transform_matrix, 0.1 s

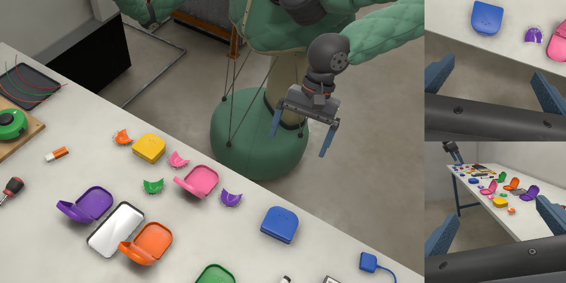R 636 -7 245, -3 100 -7, 95 5 29, 110. L 359 696 184, 33 27 -90, 63 -77 0, 110. Camera 754 1113 867, -24 -57 -79, -92 39 1
right matrix: -0.296 0.955 -0.029 0.636 0.059 0.049 0.997 -0.007 0.953 0.293 -0.071 0.245; gripper: 0.110
left matrix: 0.699 0.634 0.329 0.359 0.573 -0.773 0.272 0.696 0.427 -0.001 -0.904 0.184; gripper: 0.110

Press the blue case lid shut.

right matrix: -0.297 0.955 -0.029 0.635 0.059 0.049 0.997 -0.007 0.953 0.294 -0.071 0.245
left matrix: 0.702 0.633 0.328 0.349 0.574 -0.774 0.267 0.679 0.422 0.001 -0.906 0.191
